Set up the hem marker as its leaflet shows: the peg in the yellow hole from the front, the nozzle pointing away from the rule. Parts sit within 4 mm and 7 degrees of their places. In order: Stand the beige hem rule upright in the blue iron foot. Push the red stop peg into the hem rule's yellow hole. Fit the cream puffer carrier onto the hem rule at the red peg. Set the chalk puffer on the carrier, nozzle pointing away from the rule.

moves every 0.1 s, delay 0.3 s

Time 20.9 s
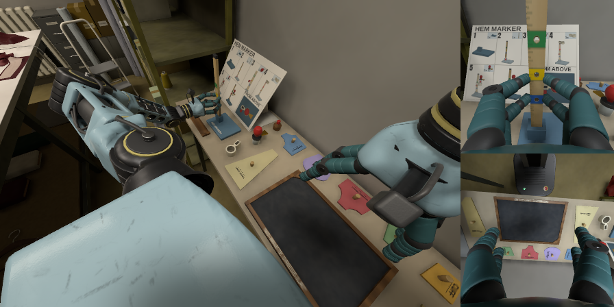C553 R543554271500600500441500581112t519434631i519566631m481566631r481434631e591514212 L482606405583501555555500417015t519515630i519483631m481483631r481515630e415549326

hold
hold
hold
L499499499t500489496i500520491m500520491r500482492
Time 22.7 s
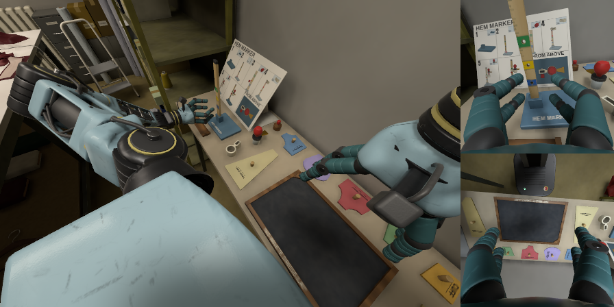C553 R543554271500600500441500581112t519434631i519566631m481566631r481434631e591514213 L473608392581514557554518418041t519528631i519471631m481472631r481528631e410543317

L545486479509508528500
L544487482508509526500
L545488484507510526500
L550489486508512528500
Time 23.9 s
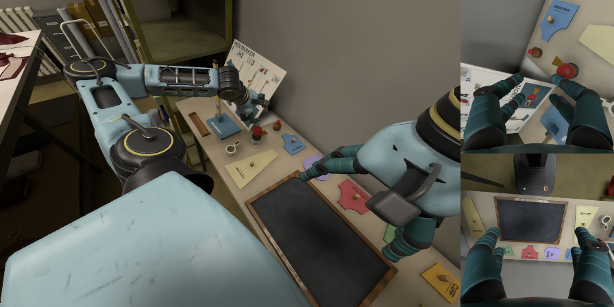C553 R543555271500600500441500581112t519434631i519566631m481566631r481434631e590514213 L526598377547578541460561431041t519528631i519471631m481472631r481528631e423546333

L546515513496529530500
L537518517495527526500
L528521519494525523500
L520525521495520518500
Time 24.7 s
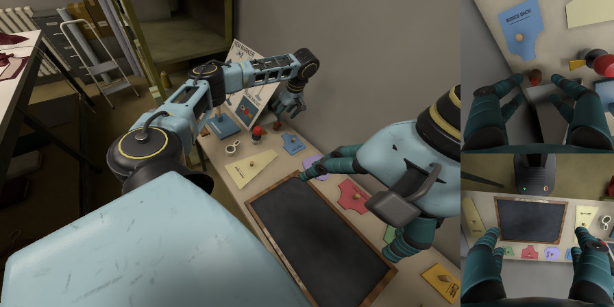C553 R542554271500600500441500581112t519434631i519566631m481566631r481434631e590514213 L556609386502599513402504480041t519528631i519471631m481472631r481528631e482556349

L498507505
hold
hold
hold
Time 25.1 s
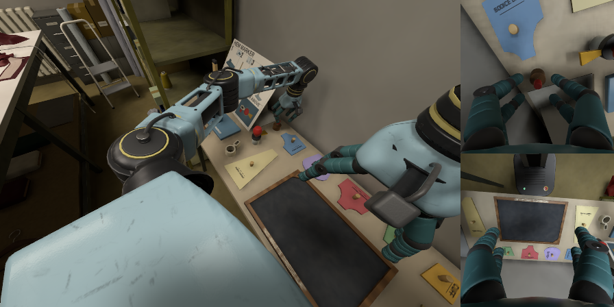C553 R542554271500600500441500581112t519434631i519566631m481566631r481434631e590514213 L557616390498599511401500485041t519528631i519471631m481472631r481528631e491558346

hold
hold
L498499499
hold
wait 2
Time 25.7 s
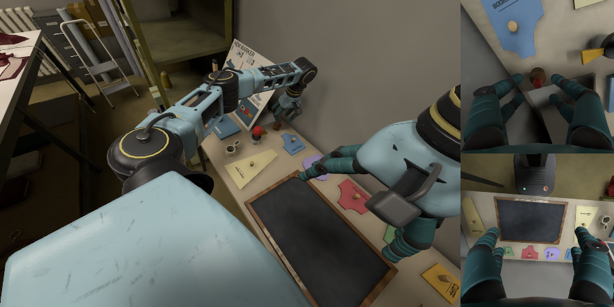C553 R542554271500600500441500581112t519434631i519566631m481566631r481434631e590514213 L557617391498599512401500485041t519528631i519471631m481472631r481528631e491558346

L499508499t500496500i500505500m500505500r500495500
L499516498501500500500
L499522498t500496500i500505500m500505500
L500522498t500496500i500505500m500505500r500495500
L500518498t500496500i500505500m500505500r500495500
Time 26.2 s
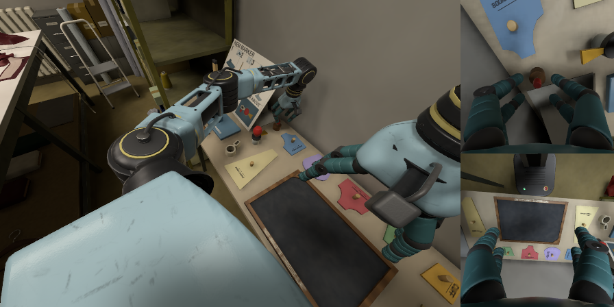C553 R542554271500600500441500581112t519434631i519566631m481566631r481434631e590514213 L557618391498599512401500485039t519528631i519472631m481472631r481528631e491559346

L500514498t500496500i500505500m500505500
Lt500496500i500505500m500505500r500495500
Lt500496500i500505500m500505500r500495500
Lt500496500i500505500m500505500
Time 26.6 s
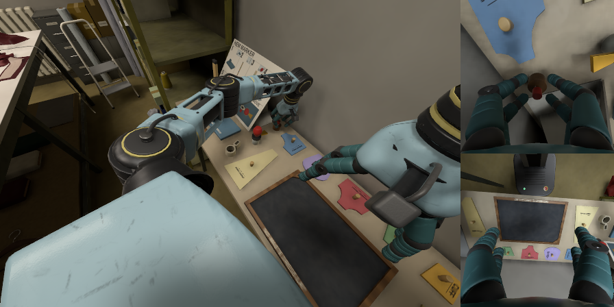C553 R542554271500600500441500581112t519434631i519566631m481566631r481434631e590514213 L557626391498599513401500485028t519522631i519478631m481478631r481521631e492562345

L499499499t500496500i500505500m500505500r500495500
Lt500496500i500505500m500505500r500498500
Lt500496501i500505500m500500499r500501500
Lt500496501i500505500r500501500
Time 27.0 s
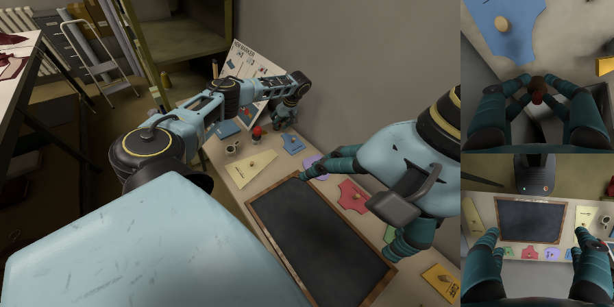C553 R542554271500600500441500581112t519434631i519566631m481566631r481434631e590514213 L557628391498599513401500485017t519517631i519484631m481484631r481516631e492563345

Lt500496500i500505500m500500499
Lt500494500i500505500
Lt500494500i500505500m500499500
Lt500495500
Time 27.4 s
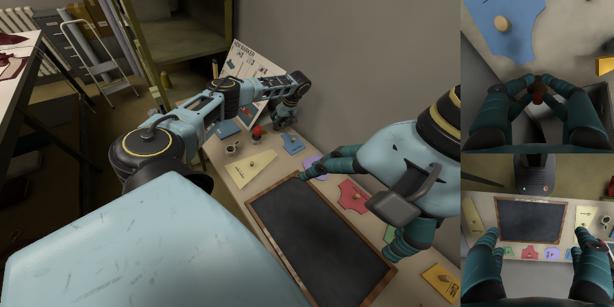C553 R542554271500600500441500581112t519434631i519566631m481566631r481434631e590514213 L557628391498599513401500485007t519513631i519489631m481485631r481517631e492563345

Lt500497498i500505498m500505499r500493498
Lt500495497i500509496m500510497r500489497
L500499498t500497498i500507497m500507498r500492498
L500499497
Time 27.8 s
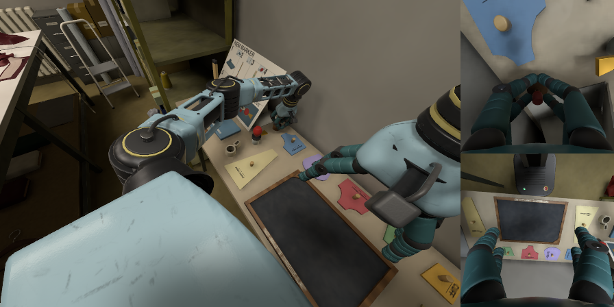C553 R542554271500600500441500581112t519434631i519566631m481566631r481434631e590514213 L557628391498599513401500485000t519507632i519493632m481484631r481517631e492563345

hold
hold
Li500505498
hold
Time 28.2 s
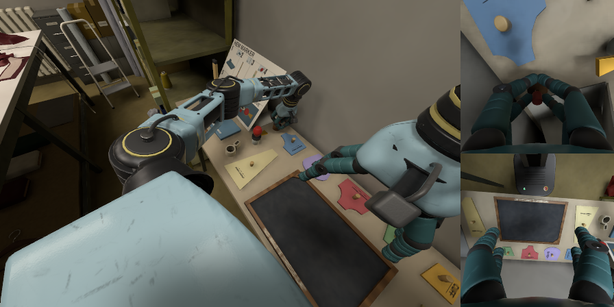C553 R542554271500600500441500581112t519434631i519566631m481566631r481434631e590514213 L557628391498599513401500485000t519507631i519494631m481485631r481515631e492563345

hold
L499487499t500498499
L500473498
L500458493i500504498e496482505
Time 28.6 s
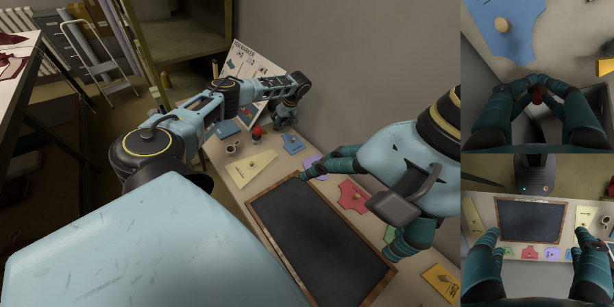C553 R542554271500600500441500581112t519434631i519566631m481566631r481434631e590514213 L557628391498599513401500485000t519507631i519494631m481485631r481515631e492563345

L497449487e489478507
L485446478
L470449472500500500500
L455460473501499497500
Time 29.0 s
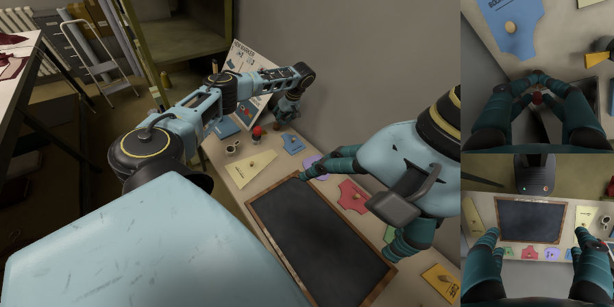C553 R542554271500600500441500581112t519434631i519566631m481566631r481434631e590514213 L557618390499599513401501485000t519507631i519494631m481485631r481515631e491560346

L445472479503496494500
L440483486507493487500
L440489491510490481500
L441493494511488476500
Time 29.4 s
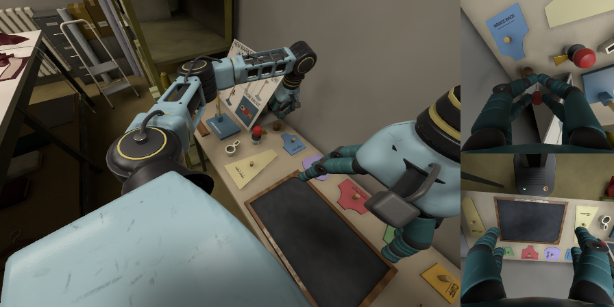C553 R542554271500600500441500581112t519434631i519566631m481566631r481434631e590514213 L546601381501599515401504484000t519507631i519494631m481485631r481515631e476554350

L442496496511487473500
L444497498510488472500
L446499500510489472500t500498499e423481440
L448500501509490472500e436484435
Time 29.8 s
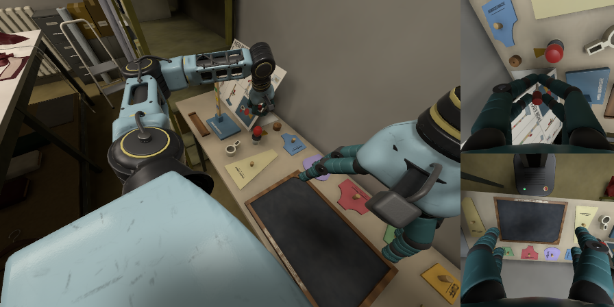C553 R542554271500600500441500581112t519434631i519566631m481566631r481434631e590514212 L526598379522593530408530475000t519507631i519494631m481485631r481515631e444551346

L450502502508490471500e446489432
L450503503507491471500e460495435
L452503504506492471500i500503498
L454504505506494472500
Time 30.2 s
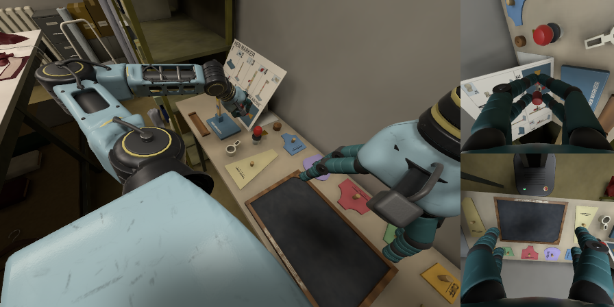C553 R543554271500600500441500581112t519434631i519566631m481566631r481434631e591514213 L508597380546576546428563469000t519507631i519494631m481485631r481515631e416545326

L456504507506494473500
L458504508505495475500
L460504509505495475500
L460505511505496474500
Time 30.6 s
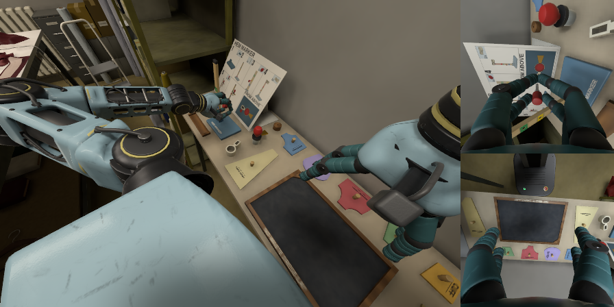C553 R543554271500600500441500581112t519434631i519566631m481566631r481434631e591514213 L492598382564552557458586470000t519507631i519494631m481485631r481515631e404543304

L461506513505497472500
L468507516505498474500
L478507519504499478500
L496504518503500486500
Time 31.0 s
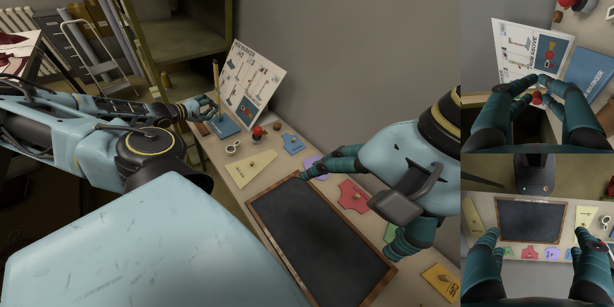C553 R543554271500600500441500581112t519434631i519566631m481566631r481434631e590514213 L477599386573525563489596474000t519507631i519494630m481485631r481515631e403538300

L509501515
L512499508
hold
L502498499
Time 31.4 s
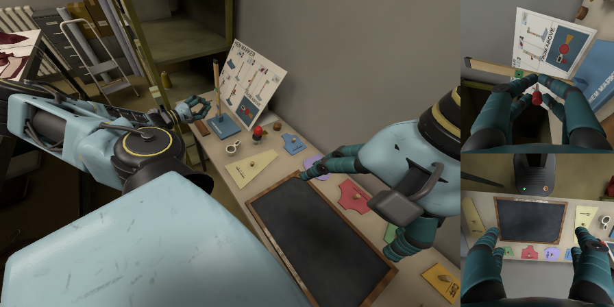C553 R543554271500600500441500581112t519434631i519566631m481566631r481434631e591514213 L471601393576504564513597478000t519507631i519494630m481485631r481515631e405544307

hold
L500499499
hold
hold
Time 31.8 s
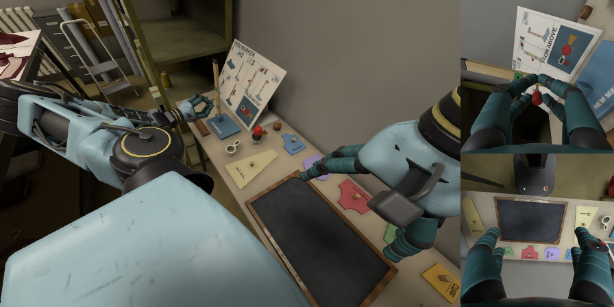C553 R543554271500600500441500581112t519434631i519566631m481566631r481434631e591514213 L473601394576504565514597479000t519507631i519494630m481485631r481515631e406546310

hold
L500499499
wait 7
L502500500
L504501501500499501500
L504501502
L504500501
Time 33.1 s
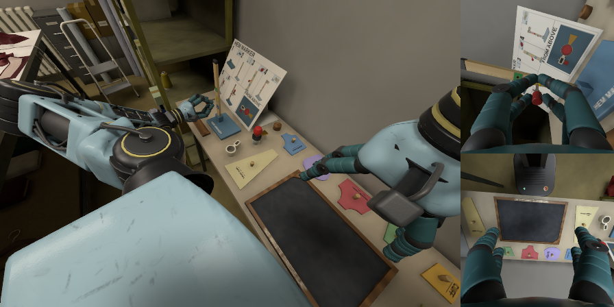C553 R543554271500600500441500581112t519434631i519566631m481566631r481434631e591514213 L473601395576504565514597478000t519507631i519494630m481485631r481515631e406546310

L504499501
L505499501
L505499502
L505499502
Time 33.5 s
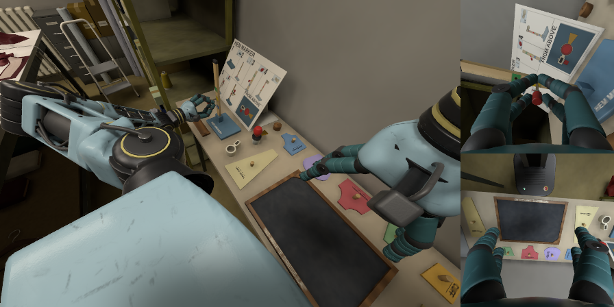C553 R543554271500600500441500581112t519434631i519566631m481566631r481434631e591514213 L475602396576504565513597478000t519507631i519494630m481485631r481515631e406547310

L504499501
L502499500
hold
hold
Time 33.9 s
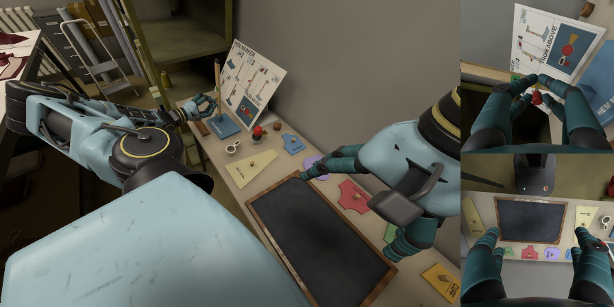C553 R543554271500600500441500581112t519434631i519566631m481566631r481434631e591514213 L477602397576504565513597478000t519507631i519494630m481485631r481515631e406547312

L503499501
L506499502
L508499504
L508499504
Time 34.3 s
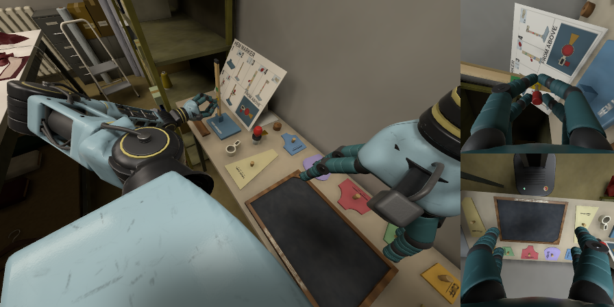C553 R543554271500600500441500581112t519434631i519566631m481566631r481434631e591514213 L477602397576504565513597478000t519507631i519494630m481485631r481515631e407548312

L507499504
L505499502
L503499501
hold
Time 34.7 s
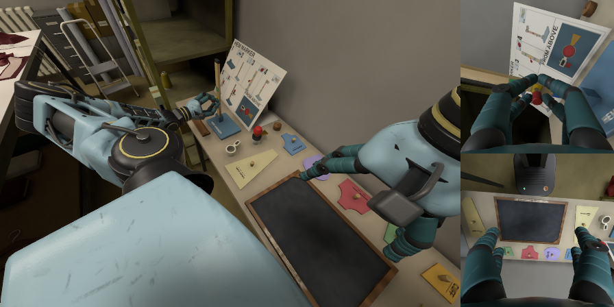C553 R543554271500600500441500581112t519434631i519566631m481566631r481434631e591514213 L480602399576504565513597478000t519507631i519494630m481485631r481515631e407549314

L501499499
hold
hold
Lr500494498
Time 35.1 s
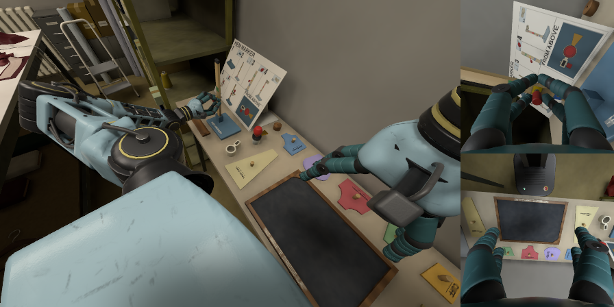C553 R543554271500600500441500581112t519434631i519566631m481566631r481434631e591514213 L481602400576504565513597479000t519507631i519494630m481485631r481515631e408549315

Lt500500499i500502499m500505499r500495498
L500499499t500512501i500489501m500494500r500506500
L499499498t500522502i500472502m500481501r500519501
Lt500531501i500465501m500475500r500525500
Lt500525500r500521500
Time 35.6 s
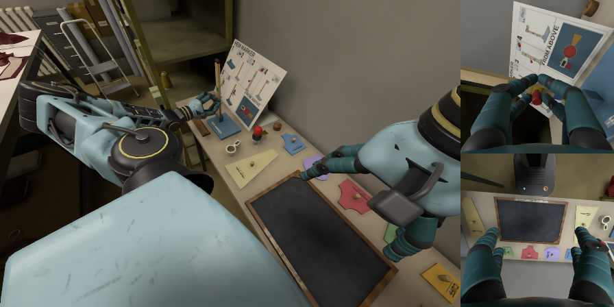C553 R543554271500600500441500581112t519434631i519566631m481566631r481434631e591514213 L481602400575504565513597479000t519508630i519494630m481485631r481515631e408549315

hold
L496499496t500505499i500494499
L487499491
L476500483498500500500t500499499i500500499
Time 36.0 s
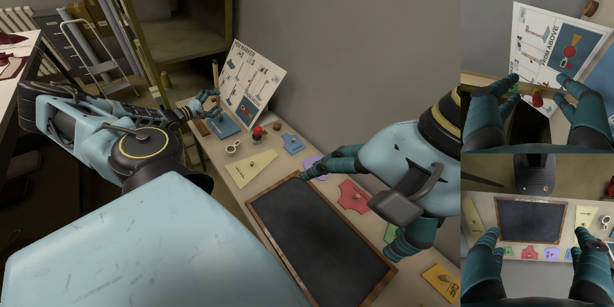C553 R543554271500600500441500581112t519434631i519566631m481566631r481434631e591514213 L481602399576504565513597478061t519539632i519462632m481462631r481537632e408549314

L466501474492500503500
L468503469484499506500
L484507469476498510500
L504511472470496513500
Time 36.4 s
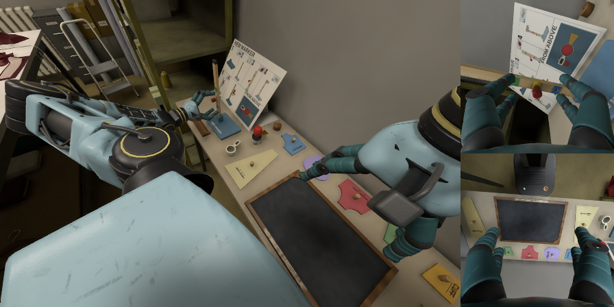C553 R543554271500600500441500581112t519434631i519566631m481566631r481434631e590514212 L475602396575506565513596477066t519541631i519459631m481460631r481541632e406547312

L521515476467495515500
L530515477466493515500
L533514477467492515500
L532511475469491516500
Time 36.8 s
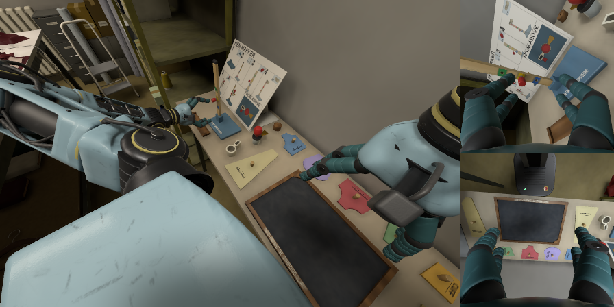C553 R543554271500600500441500581112t519434631i519566631m481566631r481434631e591514213 L471606386571534562503586449065t519541631i519459631m481459631r481541632e406534305

L530509473471490516500
L528508472473489517500
L526508470473487518500
L523507469473486519500
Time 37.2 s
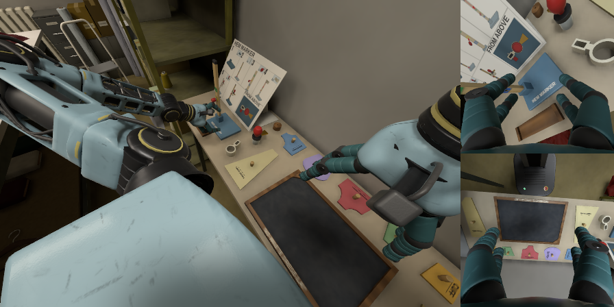C553 R543554271500600500441500581112t519434631i519566631m481566631r481434631e590514213 L482612378555569547497558419066t519541631i519459631m481459631r481541632e409527307

L519506467474484521500
L515506466475485521500
L510507469478486520500
L505508474482488517500
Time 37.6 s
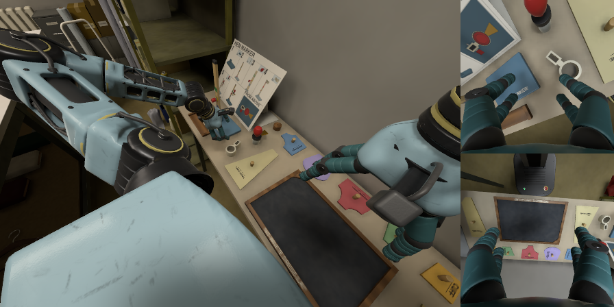C553 R543554271500600500441500581112t519434631i519566631m481566631r481434631e590514213 L491615367531591527502528404066t519541631i519459631m481459631r481541632e412530317

L502510482488491514500
L500510488492494509500
L500506494496497505500
hold
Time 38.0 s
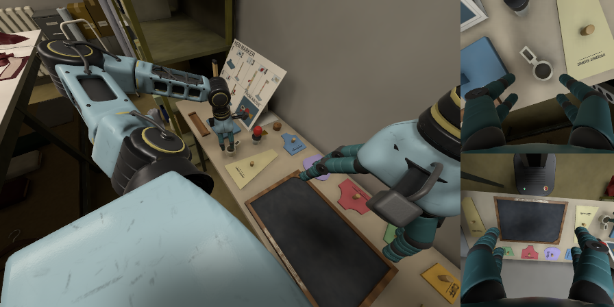C553 R543554271500600500441500581112t519434631i519566631m481566631r481434631e590514213 L493618356506600505515504401066t519541631i519459631m481459631r481541632e420537330

L500500499
hold
hold
hold
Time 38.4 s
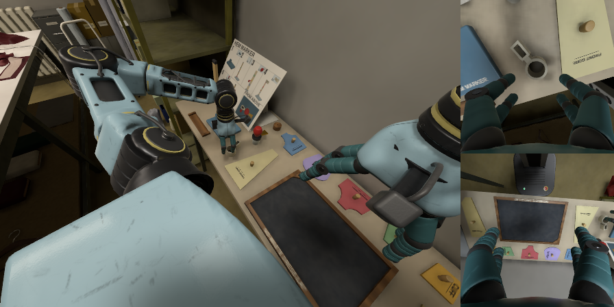C553 R543554271500600500441500581112t519434631i519566631m481566631r481434631e590514213 L493620354500600500519500402066t519541631i519459631m481459631r481541632e424541334

L499510499t500496500i500504500m500504500r500497499
L499520500t500494500i500506500m500505500r500496499
L499526500m500505500r500496499
L499526499t500495500i500505500m500505500r500495500
L499521499t500495500i500505500m500505500r500495500
L499515498t500495500i500505500m500505500r500495500
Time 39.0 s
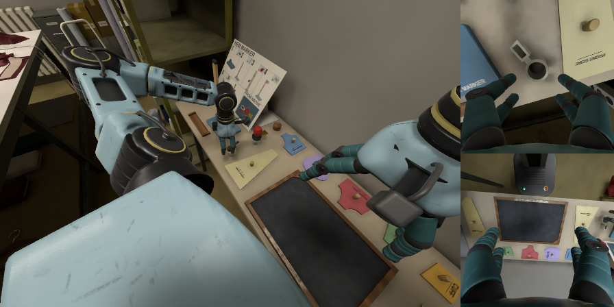C553 R543554271500600500441500581112t519434631i519566631m481566631r481434631e590514213 L493624355500600500519500402060t519538631i519462631m481462631r481539631e425542335

L500508498t500495500i500505500m500505500r500495500
L500503499t500495500i500505500m500505500r500495500
Lt500495500i500505500m500505500r500495500
Lt500501500i500499500m500505500r500495500
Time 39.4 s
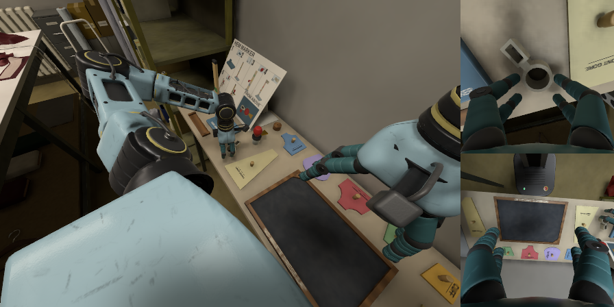C553 R543554271500600500441500581112t519434631i519566631m481566631r481434631e590514213 L493632354500600499519499402048t519532631i519467631m481467631r481534631e426544336

Li500499500m500505500r500495500
Lm500505500r500495500
Lm500505500r500495500
Lm500505500r500495500
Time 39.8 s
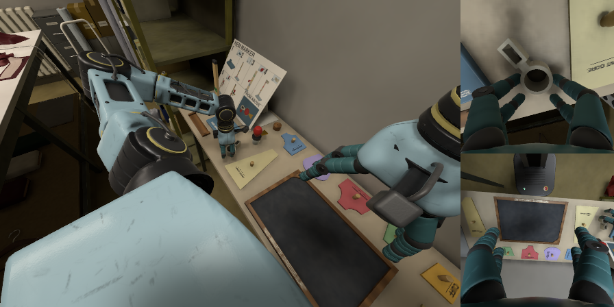C553 R543554271500600500441500581112t519434631i519566631m481566631r481434631e590514213 L493633355500600500519500402043t519529631i519470631m481472631r481528631e427545337

Lm500505500r500496500
Lm500505500r500496500
Lm500505500r500496500
Lm500505500r500496500
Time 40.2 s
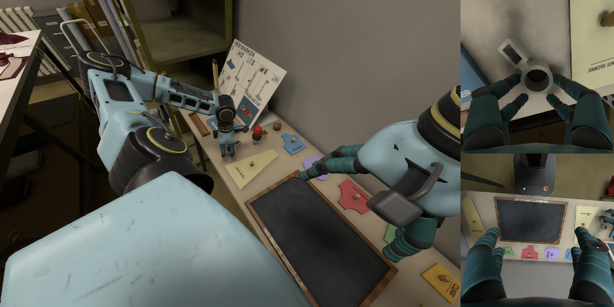C553 R543554271500600500441500581112t519434631i519566631m481566631r481434631e590514213 L493633355500600500519500402045t519530631i519469631m481478631r481523631e427545337

Lm500505500r500496500
Lm500505500r500496500
Lm500505500r500496500
Lm500505500r500496500
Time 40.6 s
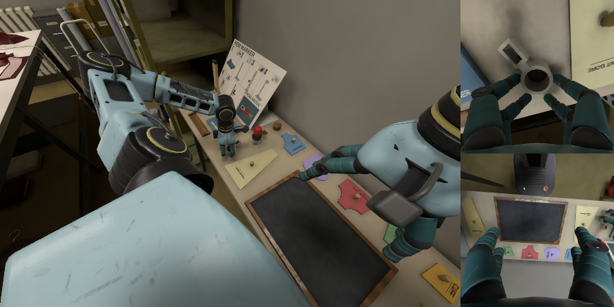C553 R543554271500600500441500581112t519434631i519566631m481566631r481434631e590514213 L493633355500600500519500402045t519530631i519469631m481484631r481518631e427545337

Lm500505500r500496500
Lm500505500r500496500
Lm500505500r500501500
Lt500491498i500514497m500512494r500488495
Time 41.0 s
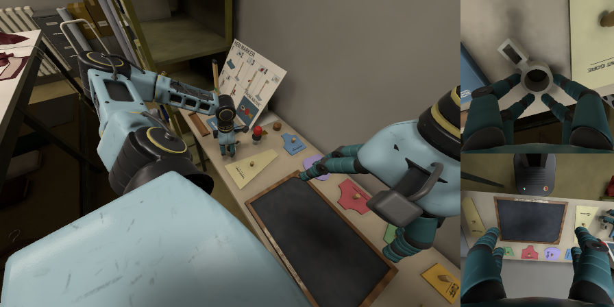C553 R543554271500600500441500581112t519434631i519566631m481566631r481434631e590514213 L493633355500600500519500402045t519530631i519469631m481489631r481514631e427545337

Lt500495500i500505500m500502500r500496500
Lt500501501i500499501
Lr500498501
Lt500501500m500501500r500496500
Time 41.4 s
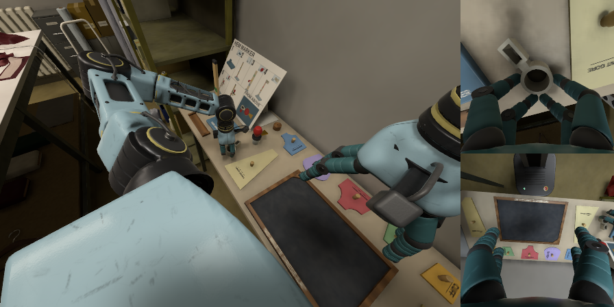C553 R543554271500600500441500581112t519434631i519566631m481566631r481434631e590514213 L493633355500600500519500402042t519529631i519470631m481496630r481510630e427545337

Lt500494499i500509498m500508496r500493497
Lt500484496i500524493m500522488r500480489
Lt500475491i500537485m500532477r500469478
L500497499t500474490i500539483m500534474r500467476
L500487499i500539482m500534474
L498474499r500467476
